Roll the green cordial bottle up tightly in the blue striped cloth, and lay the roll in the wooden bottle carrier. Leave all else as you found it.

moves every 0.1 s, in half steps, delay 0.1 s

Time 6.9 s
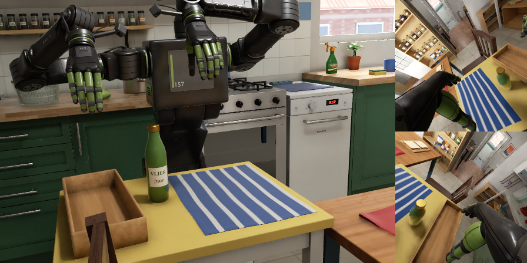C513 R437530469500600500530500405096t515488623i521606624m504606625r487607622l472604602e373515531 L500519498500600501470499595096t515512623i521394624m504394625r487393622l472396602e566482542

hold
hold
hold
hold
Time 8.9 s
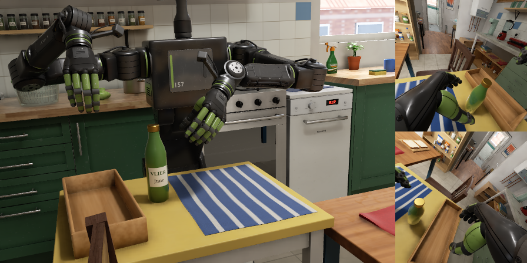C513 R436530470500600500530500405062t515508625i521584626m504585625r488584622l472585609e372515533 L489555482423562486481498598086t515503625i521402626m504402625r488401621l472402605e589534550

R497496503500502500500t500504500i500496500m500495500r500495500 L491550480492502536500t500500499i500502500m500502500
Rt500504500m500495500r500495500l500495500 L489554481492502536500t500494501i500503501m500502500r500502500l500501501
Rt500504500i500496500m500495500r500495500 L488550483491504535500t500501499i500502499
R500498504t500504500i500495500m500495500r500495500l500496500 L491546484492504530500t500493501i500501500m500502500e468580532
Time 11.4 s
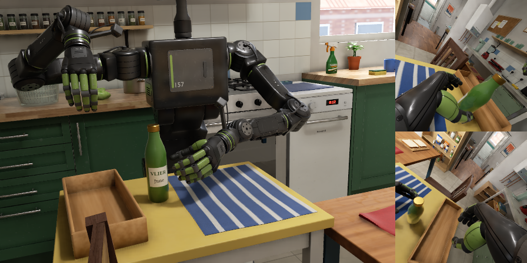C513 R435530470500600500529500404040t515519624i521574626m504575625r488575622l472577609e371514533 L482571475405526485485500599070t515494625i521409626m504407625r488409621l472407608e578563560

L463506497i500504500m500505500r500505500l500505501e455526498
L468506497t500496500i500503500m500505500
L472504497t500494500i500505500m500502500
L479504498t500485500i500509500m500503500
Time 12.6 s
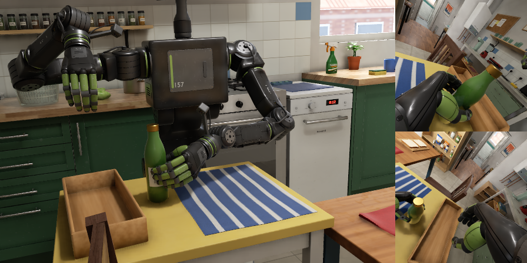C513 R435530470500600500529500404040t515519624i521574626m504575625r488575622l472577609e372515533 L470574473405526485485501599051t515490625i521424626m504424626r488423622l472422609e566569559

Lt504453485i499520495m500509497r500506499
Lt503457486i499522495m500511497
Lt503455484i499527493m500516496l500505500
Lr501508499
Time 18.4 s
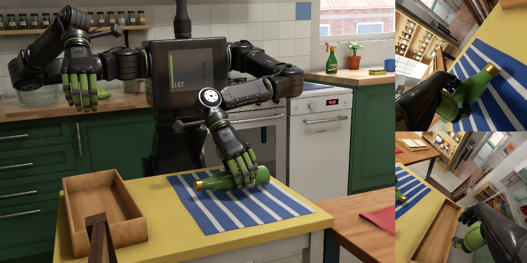C513 R435530470500600500529500404040t515519624i521574626m504575625r488575622l472577609e371514533 L521588479525597507472500596047t516486625i522423625m504423625r488423621l472426609e569531538

L501502502t500490499i499505500m500503500r500501500
Lt500501500i500499500m500499500r500499500l500499500
Lt500503500i501497500m500497500r500497500l500496500
Lt500504500i501495500m500495500r500495500l500494500
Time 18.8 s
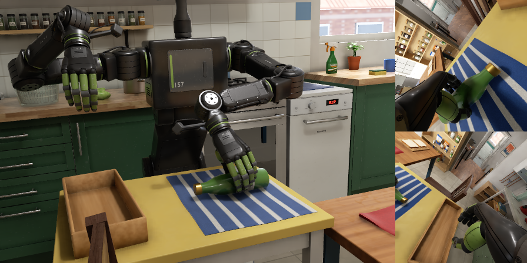C513 R434530470500600500529500404040t515519624i521574626m504575625r488575622l472577609e371514533 L520589479524597507473500596051t516488625i521422626m504421625r488422621l472426609e569532538

Lt499507500i500492500m500491500r500492500l500488500
Lt499504500i499494500m500496500r500495500
Lt499501500i499498500
Lt500498500
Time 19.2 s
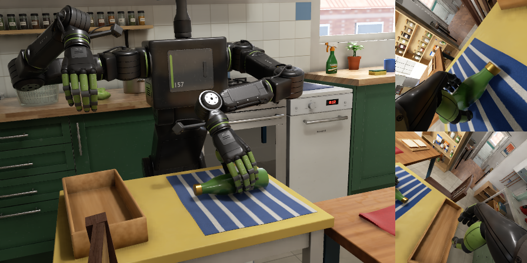C513 R435530470500600500529500404040t515519624i521574626m504575625r488575622l472577609e372514533 L521589479524597507473500596063t515493625i521414626m504415625r488415621l472413609e569532538

Lt500498500i500501500l501500500
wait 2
R514506496 L502488504t500501500i500499500m500499500r500499500l500498500
R527518488500498500500 L502474504l500499500
R548534476500494500500 L504456500
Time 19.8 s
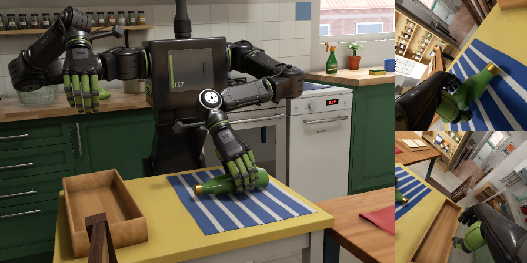C513 R437532469500600501530501405040t515519624i521574626m504575625r488575622l472577609e373515531 L520586479524597507473500596062t515492625i521414626m504415625r488414621l472411609e569530538

R563546465500492500500 L511444495t500496500i500504500m500503500r500503500l500504500
R574556460500492500500 L530448484499504507500t500490500
R580560458498492501500 L554464474498508514500t500496500m500504500r500505500l500503500
R581560457498490501500 L578480463497512519500t500496500i500505500m500505500r500505500l500504500e565504532
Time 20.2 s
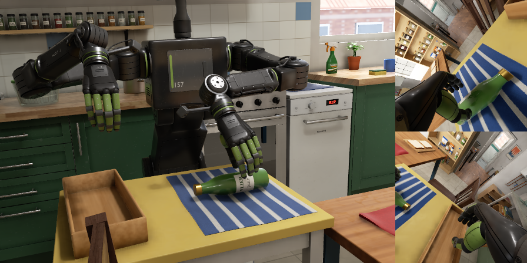C513 R452544459500600501536501407040t515519624i521574626m504575625r488575622l472577609e383521520 L527577475519598505476500597052t515486625i521418626m504418625r488417621l473416609e576525540

R580558458499490498500 L591494453496514521500t500491499i500506500r500506500l500506500e566510539
R578558458499492498500 L592502450496514521500t500497500i500504500m500504500l500503500e557512538
R576558459498492501500 L583506452496512520500t500491499i500506499m500504499r500503500l500503500e543508531
R576560459498492501500 L565520453496508515500t501483496i500511498m500507499r500502500e518514516
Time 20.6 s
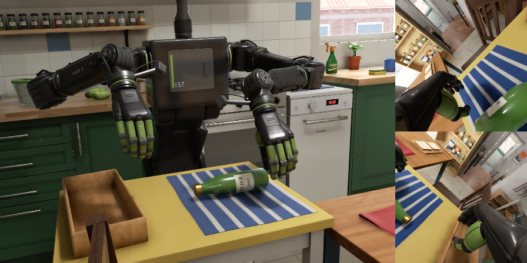C513 R468556451500600501542501409040t515519624i521574626m504575625r488575622l472577609e393526513 L543577465506600502485498599043t515481624i521423626m504422625r488423621l472420610e587527546

R579560460497494499500 L546530455495504509500t500499500i500502500m500501500r500502500l500503500
R581560466 L527542462497502503500t499507501m500501501
R582560472 L516544467
R582560477500500500500e581520479 L507534477500500500500i500498500
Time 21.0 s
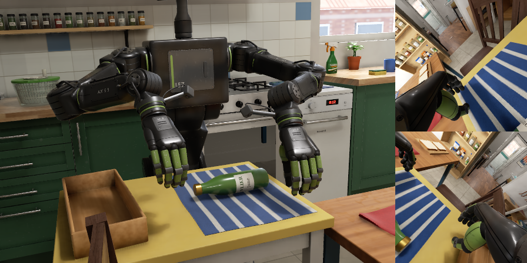C513 R488572441500600501545501411040t515519624i521574626m504575625r488575622l472577609e413535505 L552586454500600501488499599038t515479624i521427625m504426626r488425621l472423610e586531547

R578558478 L504520485
R566556481497500499500 L502510495
R547552488
R524538494
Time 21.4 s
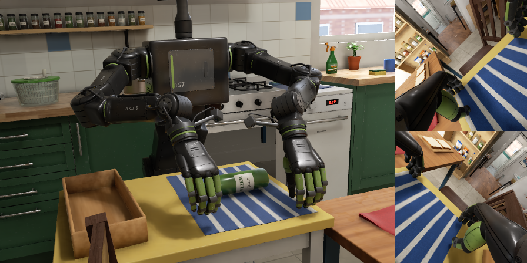C513 R502585437499600501545501411040t515519624i521574626m504575625r488575622l472577609e428539503 L553589452500600501488499599040t515481624i521426625m504426626r488425621l472423610e583532545

R508524499
R500510500
hold
hold
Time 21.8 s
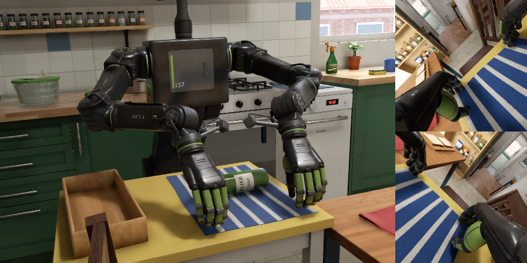C513 R503589436500600500545501411040t515519624i521574626m504575625r488575622l472577609e430541503 L553589452500600501488499599040t515481624i521426625m504426626r488425621l472423610e583532546

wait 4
R496496502
hold
hold
R501498502
hold
R501502502 L501502502
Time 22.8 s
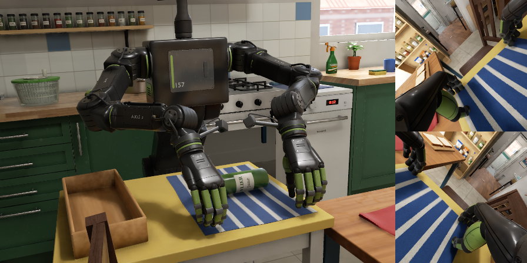C513 R503589436500600501545501411040t515519624i521574626m504575625r488575622l472577609e429541503 L553589452500600501488499599040t515481624i521426625m504426626r488425621l472423610e583532546

R502508499 L501512502
R503512497 L501518502
R502510499 L501512502
R501506502 L501506502
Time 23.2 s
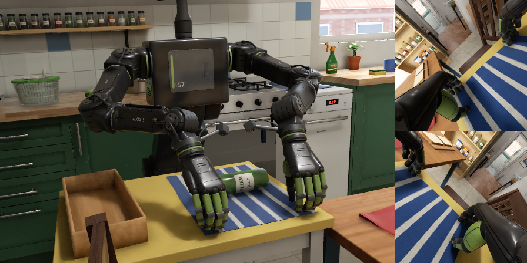C513 R503591435500600500545500411040t515519624i521573625m504574625r488575622l472577609e431541503 L553592452500600501488499599039t515481624i521426625m504426626r488425621l472423610e583534545

R500506504 L502504504
L502506504m500499500
Ri501501500 L501508502
R498506505 L500508504
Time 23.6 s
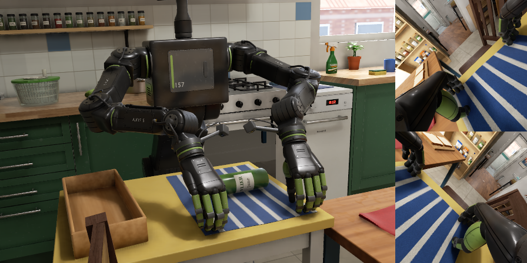C513 R503591435500600500545500411040t515519624i521574625m504574625r488575622l472577609e431542503 L553592452500600500488500599040t515481624i521426625m504426625r488425621l472423610e583534545

R497508508 L500506509t501500500
R498508510t500505500i500495500m500495500r500495500l500494500 L500508511t501495500i500504500m500504500r500505500l500504500
R496508511i500495500 L500508511
R494506511t500504500i500495500r500495500l501494500 L500506511i500505500m500505500r500505500l500504500
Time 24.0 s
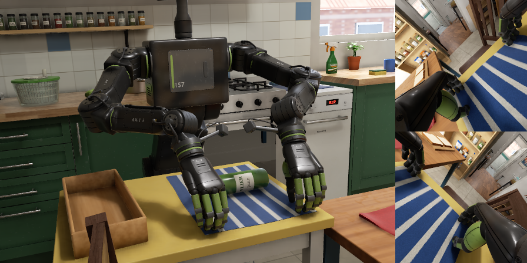C513 R503591436500600500545499411036t515522624i521572625m504573625r488572622l472574609e430542503 L553592453500600500488500599036t515479624i521427625m504428625r488428621l472426610e583534546

R493508510t500504500i500495500m500495500r500495500l501495500 L500508511t500496500i500504500m500504500r500505500l500504500
R495508509t500503500i500495500m500495500r500495500l500495500 L500508511t500497500i500504500m500504500r500505500l500504500
R493508510t500504500i500495500m500495500r500495500l500495500 L500508511t500497500i500505500m500504500r500505500l500505500
R493508510t501504500i500495500m500495500r500495500l500495500 L500508511t500497500i500505500m500504500r500505500l500505500
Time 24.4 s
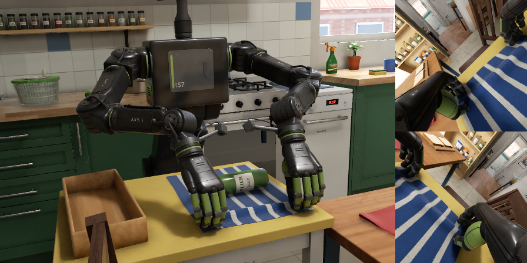C513 R503591438501600500545499411025t515527624i521567626m504566625r488565622l472566609e428542504 L553592454500600500488500599026t515474624i521432625m504433625r488435621l472431610e585534547

R493508510t500504500i500494500m500495500r500495500l500495500 L501508513t500497500i500505500m500504500r500505500l500506500
R493508510t500504500i500494500m500495500r500495500l500495500 L501508513t500497500i500505500m500504500r500505500l500506500
R492508510t500504500i500494500m500495500r500495500l500495500 L501508513t500497500i500506500m500505500r500505500l500506500
R492508510t500504500i499493500m500495500r500495500l500495500 L501508513t500497500i500506499m500505500r500505500l500506500
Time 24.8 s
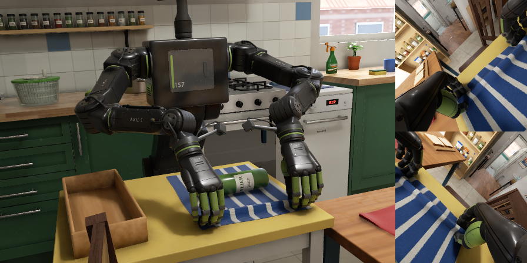C513 R502591439501600500545499411014t515532624i522562626m504560625r488559622l472560609e427543504 L552592455499600499488501599017t515470624i522436626m504439625r488441622l472439610e586534548

R492508510t500504500i499493499m499495500r500495500l500495500 L501508513t500497500i499507499m500505500r500505500l500506500
Rt500504500i499492499m499495500r500495500l500495500 L503508512t500502500m500505500r500505500l501506500
Rt500504500i500492499m500495500r500495500l500495500 Li500505500m500505500r500505500l501506500
Rt500504500m500495500r500495500l500495500 Li500505500m500505500r500505500l500506499
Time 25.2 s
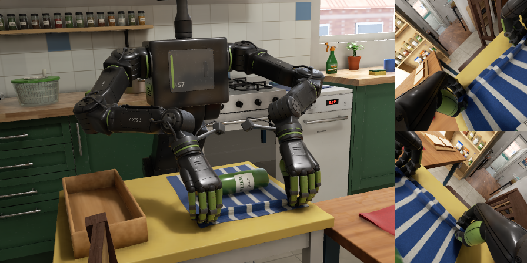C513 R502591440501600500545499411003t515537624i521555626m504554625r488553622l472553609e426543504 L552592456499600500488500599010t515469624i521442625m504445625r488447622l472446610e587534548

Rt500505500i500493499m500495500r500495500l501495500 L504510505i500505500m500505500r500505500
Rt500505500i500494499m500495500r500496500 L504510505i499506500m500505500r500504500
Rt500507500i500494499m500495500 Li500506499m500505500
R495510502t500506498m500497499 Lt500497500i500503499m499500500
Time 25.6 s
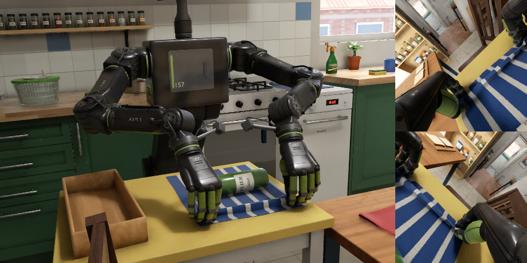C513 R502591440501600500546499411000t515537626i522552626m504550626r488548622l473549609e426543504 L552592456499600499488501599007t515471624i521446626m504451625r488453622l472450609e586534548

Rt501512496i499493497m501496498 Lt501492499i499504498m500501499
Rt501516494i498490496m501495497 Lt501488498i499505498m500501499
R493510503t501517495 Lt501488497i499506498m500502499
Lm500502499
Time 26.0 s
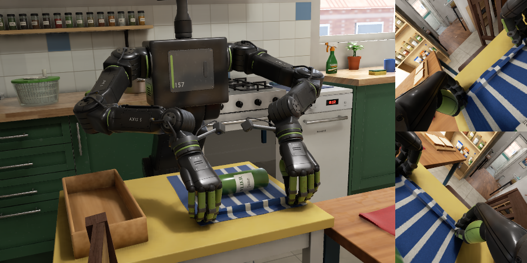C513 R502591440500600500546500411000t515538626i521552626m504550626r488547622l473548609e426543504 L552592456499600500488500599000t515463623i521449625m504452624r488453622l472450609e586534548

Li500506498m500503499
hold
Rt502524490i498485494m500492496 Lt502484494i499510496m501505498
Rt505537481i497478490m501488494 Lt504470486i498517492m501508496
R494508501t507547471i497472485m502485492 L504508505t505461478i497523488m501511494
R496506500 L503504503t506461477
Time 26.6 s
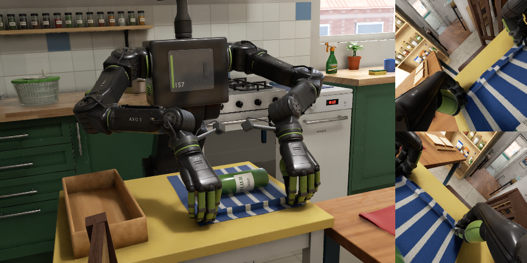C513 R501591440500600500545500411000t516539625i522551626m504549626r488547622l473548609e426543504 L552592457499600500488500599000t515463623i520450625m504453625r488453622l472450609e586534548

R498502496 L505500498t506460476i498525487m501512493
R502496490i496472485 L507496490501500497500m501513493
R505494482498500501500 L508492483498500496500
R506494475496500500500 L507492477497500497500t506460476i497525487
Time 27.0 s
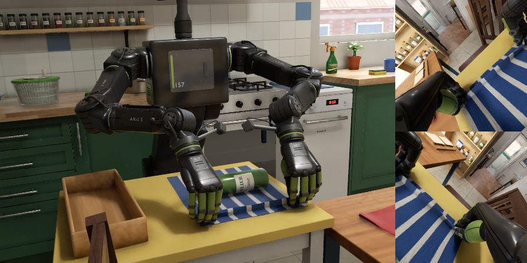C513 R502591438500600500545500411000t515540625i522552626m503547625r488547622l473548609e428542504 L553592454501600500488500599000t515462623i521451625m504453625r488453622l472450609e585534547

R508494470493500499500 L509494472495500498500t506459476
R509494467493500499500 L510496469493500499500i497525486
R509496467493500499500 L512496468492500497500i496526486
R509496467492500497500 L512496468492500497500
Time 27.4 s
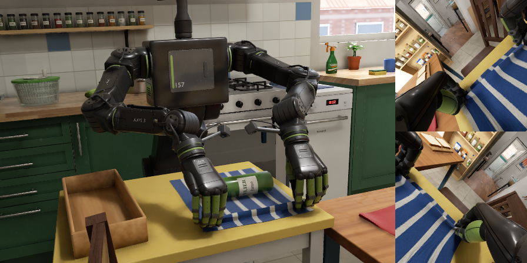C513 R505590430501600496545496411000t515540625i522552626m503547625r488547622l473548609e434541503 L555591447502600496488504599000t516462623i521451625m504453625r488453622l472450609e580533544

R509498467492500497500 L512498468492500497500
R508498468493502499500 L510498469t506458475
R508496470493502499500 L510496469495500498500
R510496469493500499500 L511496471492500497500
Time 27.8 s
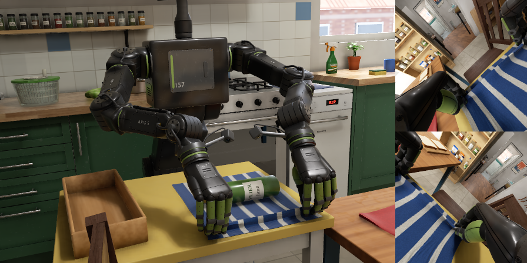C513 R507590423502600491545491411000t515540625i522552626m503547625r488547622l473548609e440540503 L557591439504600492488509599000t516462623i522451625m504454625r488453622l472450609e574533540

R508498474495500498500 L509498476493500499500
R505498482495500498500 L508498483
R502498490 L505498491497500499500
hold
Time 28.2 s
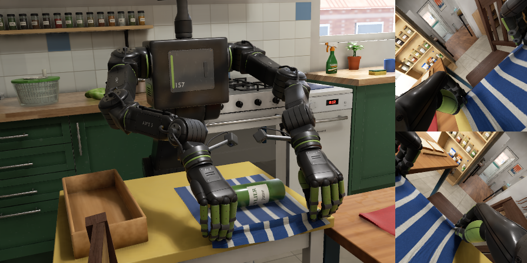C513 R508590418503599488545488412000t515540625i522552626m503547625r488547622l473548609e445539502 L559591434504599488489512599000t516462623i522451625m504453625r488453622l472450609e568533538

hold
hold
hold
hold
R499490507 L497490508
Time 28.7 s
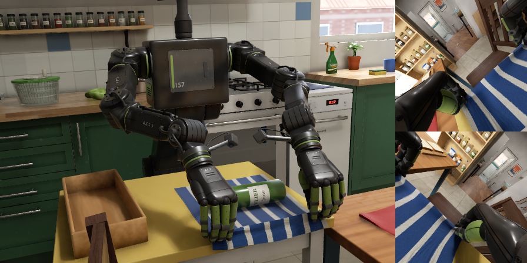C513 R508590418503599488545488412000t515540625i522552626m503547625r488547622l473548609e445539503 L559592434504599488489512599000t516462623i522451625m504453625r488453622l472450609e568533538

R498480514 L495480513
R494466527497500499500 L492466526496498500500
R493454538497500497500e450494496 L486456537
R488450551495500498500 L483450549495500498500
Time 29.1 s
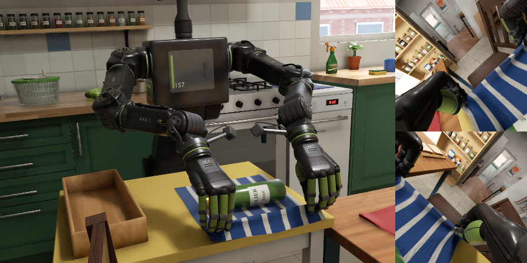C513 R507584422504599486545486412000t515540625i522552626m503547625r488547622l473548609e437539502 L557585438505599486487514598000t516462623i522451625m504453625r488453622l472450609e577531542

R485452559493500499500 L481450559493500499500
R481460565492500497500 L479460566491500500500
R481466570494498496500 L478468567493502499500
R481478570495498498500 L478480567495502498500e535510530
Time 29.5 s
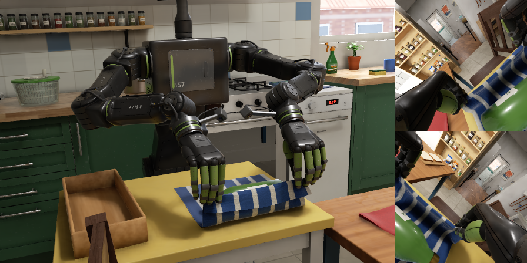C513 R504575436506598480545479413000t515540625i522552626m503547625r488547622l473548609e422540504 L553577452506598480488521597000t516462623i522451625m504453625r488453622l472450609e590528549

R480488568495500498500 L478490567495500498500e531514530
R481496565495500498500 L479498564495500498500
R482500563 L481500561495500498500
R485504555497500499500e471504513 L484506553
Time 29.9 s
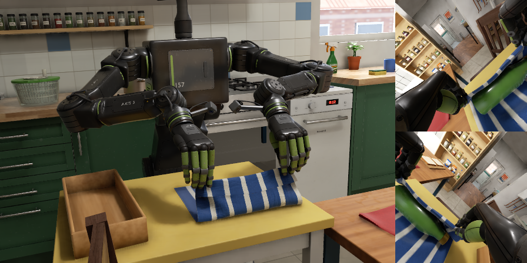C513 R499574450507597476544475414000t515540625i522552626m503547625r488547622l473548609e412542508 L548575466508597475488525596000t516462623i522451625m504453625r488453622l472450609e597531556

R487508543 L488510542
R489514534 L489512534
R493516529 L491516528500500500500
R494514525 L494516525
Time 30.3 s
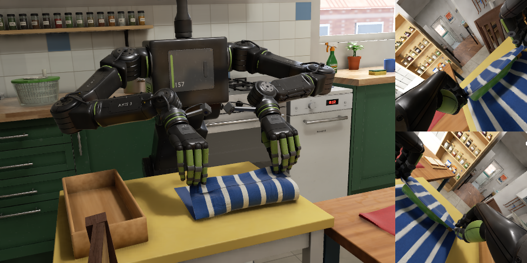C513 R497577458508597475544474414000t515540625i522552626m503547625r488547622l473548609e408544510 L546578473508597475488526596000t516462623i522451625m504453625r488453622l472450609e599533559

R493514523 L494514525
R496510520 L496510520
R497504512 L497506512
R499502507
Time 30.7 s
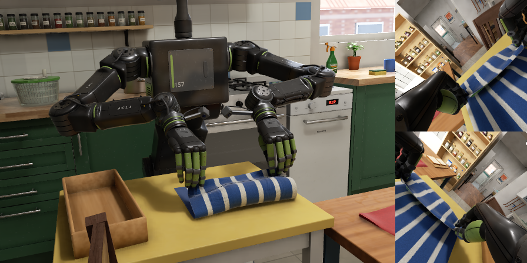C513 R496579461508597475544474414000t515540625i522552626m503547625r488547622l473548609e406545512 L545581477508597475488526596000t516462623i522451625m504453625r488453622l472450609e599535560

R499500503
hold
hold
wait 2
Lt506459476
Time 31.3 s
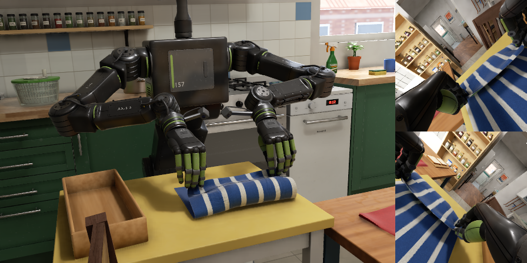C513 R496580461508597475544475414000t515540625i522552626m503547625r488547622l473548609e406545512 L545581477508597475488526596000t516461623i522451625m504453625r488453622l472450609e600535560

Rt506541476i496475487m502491494r500501500l499502500 Lt505463480i496522488m501509494r500498500l500499501
Rt502521490i498490495m501501498r499508500l499505500 Lt502481491i499505497m500498497r499492500l499493501
Rt500498498i499508500m500512500r500510500l498517501 Lt500501500i499492500m500488500r500490500l500490500
Rt499490500i499510499m498513500r500513500l500514501 Lt499509501i499485501m499487500r500487501l500489500
Rt500488501i499510499m499513501l501507500 Lt499512502i499489499m500487501r500491500
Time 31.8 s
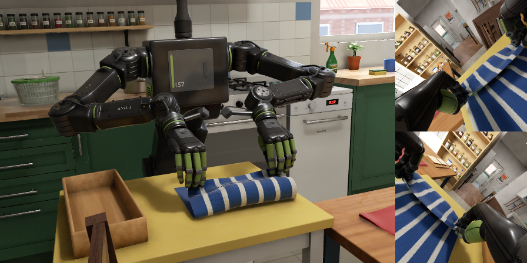C513 R496580461508597475544475414000t515541624i521555626m504552624r487554622l471555610e406545512 L545581477508597475488526596000t516459622i522447626m504448624r487446622l471445609e600535560

Ri500506499m500506500r500506500l501503499 Lm500493500l501494500
Rt500497500i500502500m500501500 Lt500503500i500500499m500498500
Rt500499500m501500500r500502500l500503500 Lt500501500i500499500m500499500r500498500l501496500
R499500507t500498500i500502500m500502500r500503500l500503500 L499500507t500502500m500498500r500497500l500497500
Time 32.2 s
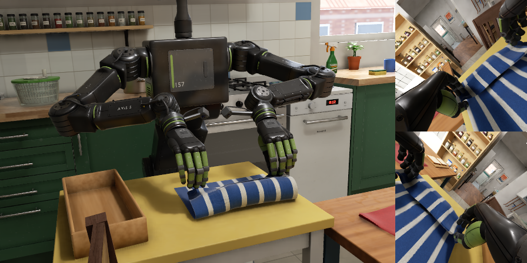C513 R496580461508597475544475414018t515530624i521563625m504563625r487563622l472565609e406545512 L545581477508597475488526596018t515470624i521437625m504436625r487437622l472435609e600535560

R497502512t500499500i500501500m500501500r500502500 L497502512i500498500
R493506523t500497500i500503500m500503500r500503500l500503500 L493506523t500503500i500497500m500498500r500497500l500497500
R490508535t500499500i500501500m500501500r500501500 L491510535i500498500
R489496538t500497500i500503500m500503500r500503500l500503500 L490498535t500502500i500498500m500498500r500498500l500498500
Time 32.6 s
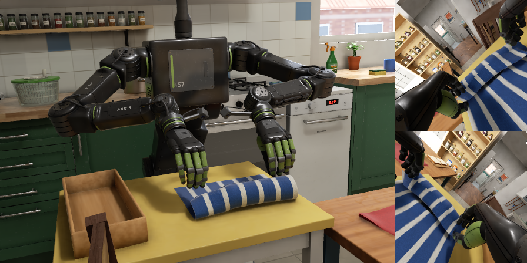C513 R495581464508597475544474414021t515529624i521565625m504565625r487566622l472567609e405546513 L544582480508597475488526596022t515472624i521434625m504434625r487434622l472432609e600536561

R491474528t500499500i500501500m500501500r500501500l500501500 L490478526t500502500r500498500l500498500
R478454514503502501500t500494500i500505500m500505500r500505500l500505500 L490462502496498502500t500503500i500497500m500497500r500497500l500497500
R460442503507504501500t500499500i500501500m500501500r500501500l500501500 L487458475492494501500t500502500i500498500m500498500r500498500l500498500
R436442498512508503500t500493500i500507500m500507500r500507500l500507500e456450504 L478468446488490503500t500504500i500496500m500496500r500496500l500496500
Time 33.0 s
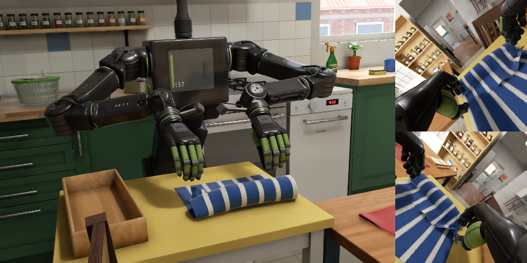C513 R490574470507597476543476413030t515525624i521569625m504569625r487570622l472572609e399543514 L542578483508596473487528595028t515475624i521431625m504431625r487431622l472429609e600535560

R414450495515510504500t500498500i500502500m500502500r500502500l500501500e444448516 L471484421485486505500t500502500i500498500m500498500r500498500l500498500
R401458494517510503500t500491500i500508500m500508500r500508500l501508500e434450529 L465496408480484505500t500505500i500496500m500496500r500496500l500496500e437480438
R399458495517512503500t500498500i500503500m500503500r500502500l501502500e435450536 L464500404478484505500t500502500i500499500m500498500r500499500l500499500e433440429
R401458494517512503500t500493500i500507500m500507500r500507500l500507500 L468498405478484505500t500504500i500497500m500496500r500497500l500496500e426432432
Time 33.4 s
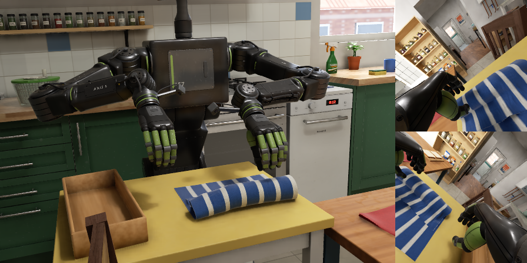C513 R471564469504599487537487408042t515519625i521575625m504575625r487576622l472578610e386531520 L535575465508592463476538589036t515479624i521428625m504428625r487427622l472425609e587530547

R406462496518510505500 L471498410478484505500e414450440
R424468497515508504500 L476498427482486504500e424470457
R449476499510506502500 L484498450486490504500e441488472
R474488501505504502500 L495498474e467498486
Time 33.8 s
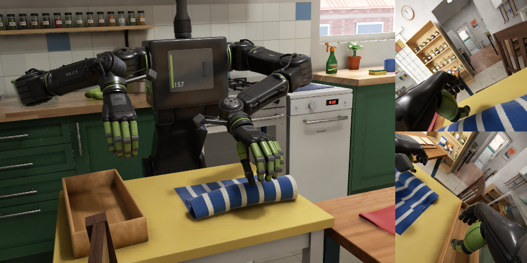C513 R452557468501600499530498405051t515514624i521580625m504580625r487581622l472582610e377524527 L529575446510587452466549580041t514481624i521425625m504425625r487425622l472422609e571522537

R492492501
L503498501498500501500
hold
hold
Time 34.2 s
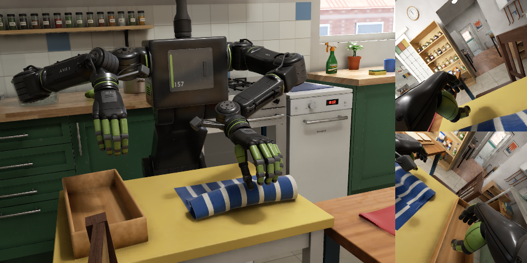C513 R450556468500600500529500404052t515514624i521580625m504580625r487581622l472583610e377523527 L528575444510586450464550579041t514482624i521425625m504424625r487425622l472422609e570522537

hold
hold
R503498503
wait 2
R501498502
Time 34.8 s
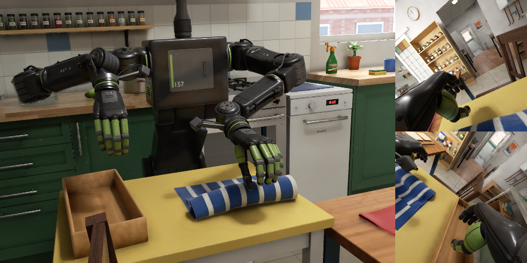C513 R450556468500600500529500404052t515514624i521580625m504580625r487581622l472583610e377523527 L528575444510586450464550579041t514482624i521425625m504424625r487425622l472422609e570522537

Lt507497501i500494501m500499500
Lt531483498i501477499m500488502r500493501l500499500
Lt549461485i503456490m500464502r499481501l497489498
Lt545443467i504448480m500436486r497451491l493476493
Lt517437456i504461479m500443479r496446483l490466484
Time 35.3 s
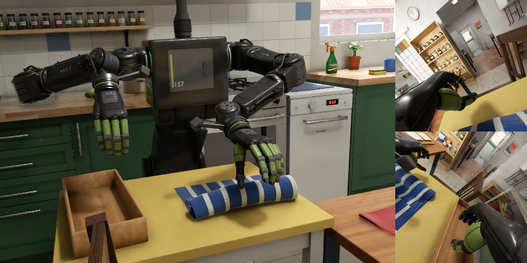C513 R450557468500600500529500404052t515514624i521580625m504580625r487581622l472583610e377523527 L528575444510586450464550579047t565446611i524381617m504385626r486400622l469410607e570522537

Lt489450463i502480485m501468482r497461482l492471482
Lt485471478i501493493m501489491r499483487
Lt491490492i501493493m500492492r500493493l498492493
Lt496497499r500493493l499495494
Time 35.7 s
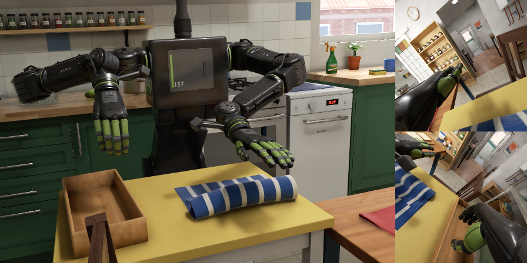C513 R450557468500600500529500404052t515514624i521580625m504580625r487581622l472583610e377523527 L528575444510586450464550579026t558396573i526360600m504351606r483360603l461381589e570522537

L500506504r499495494
L498518510t498500501l500500499
L496536515l500501501
L493554519l499498497
